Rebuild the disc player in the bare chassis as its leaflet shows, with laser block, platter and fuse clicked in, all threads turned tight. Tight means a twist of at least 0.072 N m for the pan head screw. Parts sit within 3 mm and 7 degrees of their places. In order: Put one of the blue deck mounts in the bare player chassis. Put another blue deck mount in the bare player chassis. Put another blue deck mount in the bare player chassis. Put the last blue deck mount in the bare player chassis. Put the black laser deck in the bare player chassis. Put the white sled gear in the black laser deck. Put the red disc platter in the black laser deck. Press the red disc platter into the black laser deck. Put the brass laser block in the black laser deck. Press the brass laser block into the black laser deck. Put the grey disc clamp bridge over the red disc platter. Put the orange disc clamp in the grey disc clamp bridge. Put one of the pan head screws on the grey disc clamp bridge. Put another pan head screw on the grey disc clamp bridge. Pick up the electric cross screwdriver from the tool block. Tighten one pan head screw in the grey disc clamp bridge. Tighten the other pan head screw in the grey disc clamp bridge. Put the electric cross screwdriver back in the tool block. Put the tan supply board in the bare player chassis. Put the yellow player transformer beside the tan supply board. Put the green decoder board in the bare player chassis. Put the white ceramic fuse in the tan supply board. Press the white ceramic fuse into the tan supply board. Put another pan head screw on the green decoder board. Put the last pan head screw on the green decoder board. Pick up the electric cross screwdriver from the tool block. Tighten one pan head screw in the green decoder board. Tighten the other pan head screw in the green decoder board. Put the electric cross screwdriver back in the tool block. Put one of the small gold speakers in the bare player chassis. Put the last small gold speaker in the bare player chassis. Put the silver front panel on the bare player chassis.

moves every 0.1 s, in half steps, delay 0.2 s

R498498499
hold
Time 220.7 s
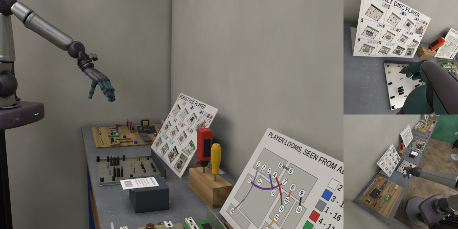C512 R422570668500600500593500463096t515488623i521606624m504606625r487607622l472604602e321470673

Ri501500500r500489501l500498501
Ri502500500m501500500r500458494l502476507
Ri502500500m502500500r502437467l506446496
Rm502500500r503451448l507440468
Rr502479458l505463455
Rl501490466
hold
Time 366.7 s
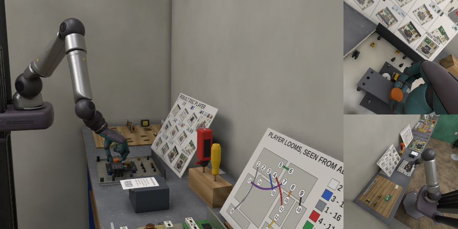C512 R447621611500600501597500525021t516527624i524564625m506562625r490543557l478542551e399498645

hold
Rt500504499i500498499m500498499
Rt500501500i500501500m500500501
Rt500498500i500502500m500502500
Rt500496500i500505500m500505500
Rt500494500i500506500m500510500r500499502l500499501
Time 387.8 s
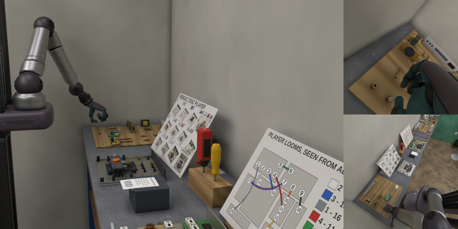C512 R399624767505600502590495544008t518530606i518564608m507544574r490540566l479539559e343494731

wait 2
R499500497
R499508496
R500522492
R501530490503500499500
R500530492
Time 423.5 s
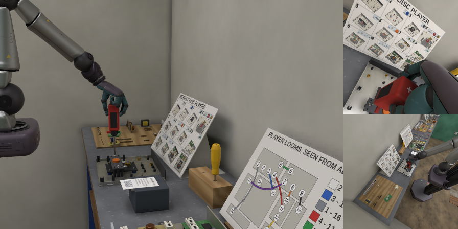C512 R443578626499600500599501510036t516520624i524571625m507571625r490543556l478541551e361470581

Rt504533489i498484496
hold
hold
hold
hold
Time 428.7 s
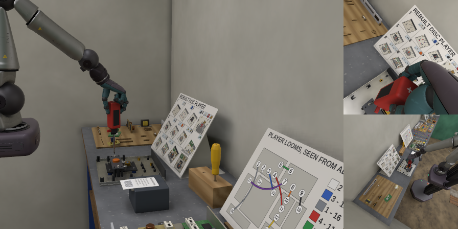C512 R443576626499600499580501560036t515521624i523572625m505572625r490544556l478541551e359470580

R499474496
R508470482
R520474462
R537480430
R546484399500502500500
R543488377
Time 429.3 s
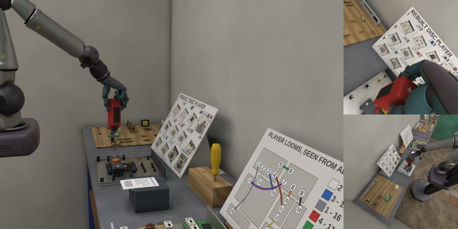C512 R445572623499600499580501560036t515521624i523572625m505572625r490544556l478541551e357470580

R530492369500502500500
R513498385500502500500
R502502406
R498510441500502500500
R496516465
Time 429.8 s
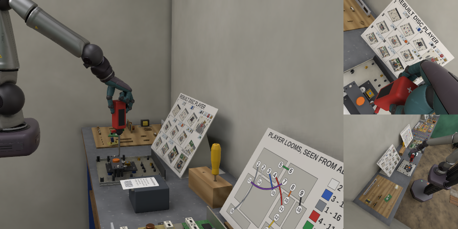C512 R452571600499600499581501559036t515521624i523572625m505572625r490544556l478541551e359470579

R497514484
hold
hold
R498498499
hold
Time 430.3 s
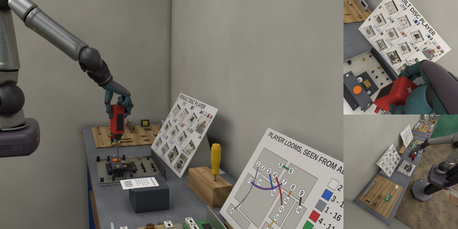C512 R451574594499600499581501559036t515521624i523572625m505572625r490544556l478541551e360470579

hold
hold
Rt501532489
R498498499
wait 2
R498506499
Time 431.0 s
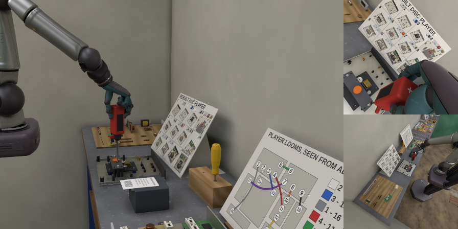C512 R451574594499600499581501559036t514520624i523571625m505572625r490544556l478541551e360470579

R499514497501500498500
R501520498
R501518498
R501516498
R498514499
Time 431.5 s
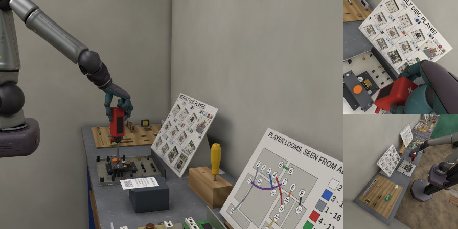C512 R451576594499600500581501559036t514520624i523571625m505572625r490544556l478541551e362470578

R496514499
R496516499
R496516499
Rt505533490
hold
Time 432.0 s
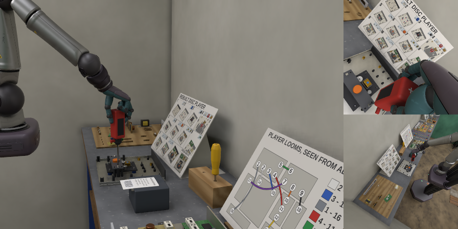C512 R451578594500600499581500559036t512520624i523570625m505571625r490544556l478541551e364470577

hold
hold
hold
hold
hold
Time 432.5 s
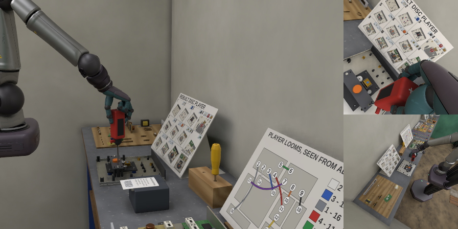C512 R451578594500600499581500559036t512520624i523570625m505571625r490544556l478541551e364470577

Rt506533490i499485496
hold
hold
hold
hold
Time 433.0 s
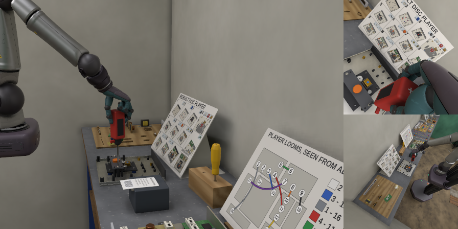C512 R451578594500600499581500559036t514520624i523570625m505571625r490544556l478541551e364470577

hold
hold
hold
hold
hold
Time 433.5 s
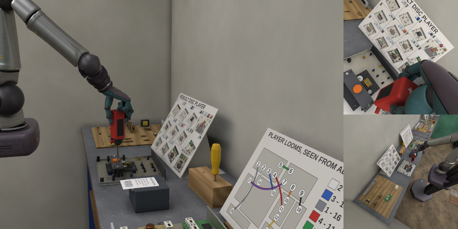C512 R451578594500600499581501559036t514520624i523570625m505571625r490544556l478541551e364470577

hold
hold
hold
hold
hold
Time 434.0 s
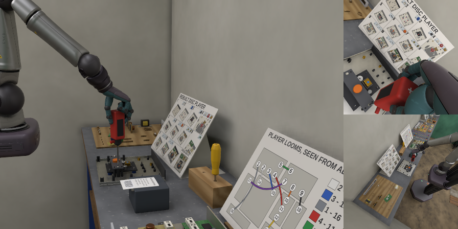C512 R451579594500600499581501559036t514520624i524570625m505571625r490544556l478541551e364471577

hold
Rt507534490
hold
hold
R499508497
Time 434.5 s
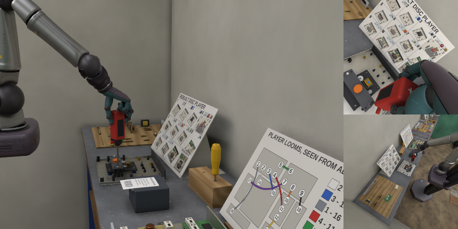C512 R451579595500600499581501559036t511520624i524570625m505572625r490544556l478541551e364471577

Rt513534489
hold
Rt519535489i497489497m499482494
hold
Rt521536489
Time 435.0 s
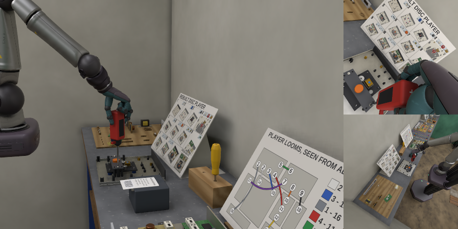C512 R451579595500600500580500560035t505519623i524567624m507572625r490544556l478541551e364471577

R501506496500496500500t522536489
R499504497500480500500
R499502497500462500500t523536488
R498500499500444500500
R498498499502440501500
R497498501502446501500t517535488i498485496m498483494
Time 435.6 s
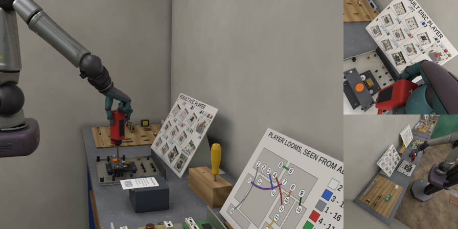C512 R451579594500600499570501571036t511519624i523569625m507572625r490544556l478541551e368471575

R497498501502462501500
R496498499500478500500t508534488i498483495m499485494
R496498499
Rt503534489m500487495
R498498499500502500500
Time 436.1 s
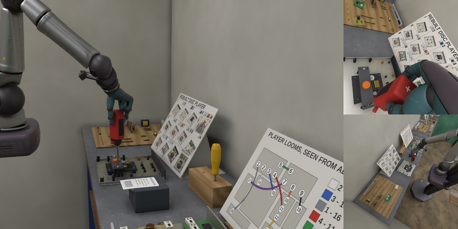C512 R451579595500600499544501590035t523520624i522571625m505569624r490544556l478541551e374472573

hold
Rt501533489
hold
Rt500533489
hold
Rt499533489
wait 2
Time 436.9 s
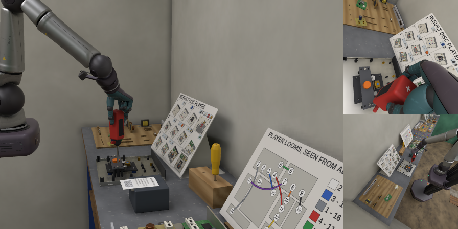C512 R451579595500600499545501589035t520520624i522571625m505570625r490544556l478541551e374472573

R498498499500498500500t499533489
R498498499500494500500
Rt498533489i500483495
hold
hold
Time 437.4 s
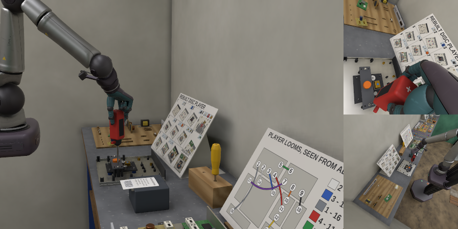C512 R451579595500600499543501590036t518520624i523571625m505571625r490544556l478541551e374472572

R496488499
R496480499
Rt500533490
hold
hold
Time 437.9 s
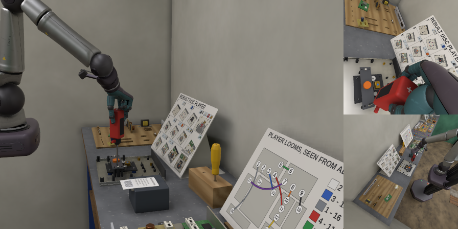C512 R451577595500600499543501590036t515520624i524571625m505571625r490544556l478541551e373472573

hold
R498482499
R501470498
R509454497500508500500
R523448493500518500500
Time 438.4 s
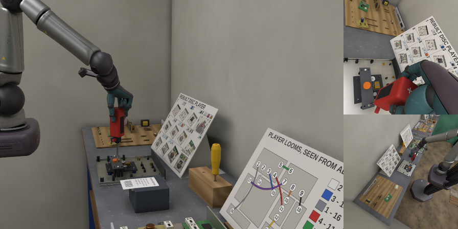C512 R451574595500600499543501590036t514520624i524571625m505571625r490544556l478541551e372472574

R557444480500530500500
R588444467500540500500
R619448455500544500500
R636456448500544500500
R646466443500540500500
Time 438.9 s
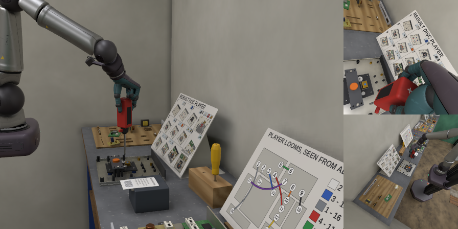C512 R463565590499600499560501580036t514520624i524571625m505571625r490544556l478541551e373472574

R649476440501538498500
R651486440499536497500
R651492440499536497500
R652500443499536497500
R652508443499536497500
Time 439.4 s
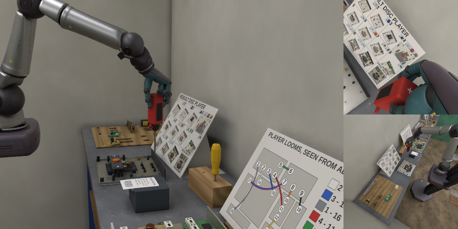C512 R494560579499600500579501561036t514520624i524571625m505571625r490544556l478541551e392479569

R646518449499534497500
R638524455499532497500t504534489i498484496m500484494
R616526465499530497500
R590526474499524497500
R557526484
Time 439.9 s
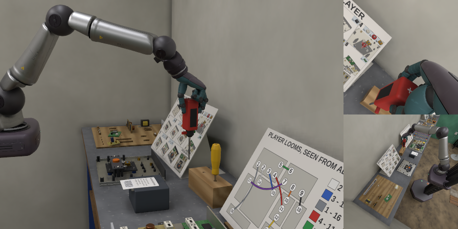C512 R523564568499600500591501541036t514520624i523571625m506571625r490544556l478541551e414493568

R531526493
hold
R503508499500502500500
hold
hold
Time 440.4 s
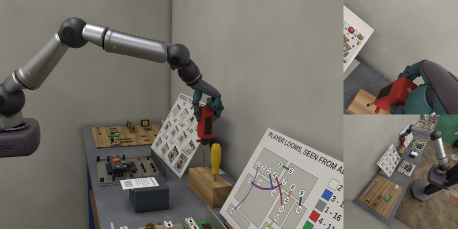C512 R531569566500600499594501535036t515520624i523571625m506571625r490544556l478541551e421500569

hold
R498504499
R499512497
R497522497
R496528499
R496534499
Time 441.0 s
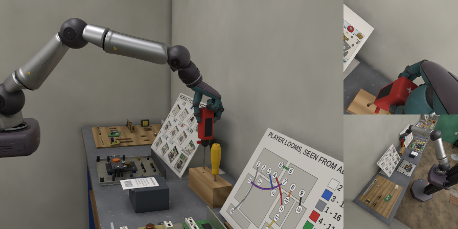C512 R531571566499600499594501535036t515520624i523571625m506571625r490544556l478541551e421501568

R497542501
R497554501
R496568501
R496582501
R494592500
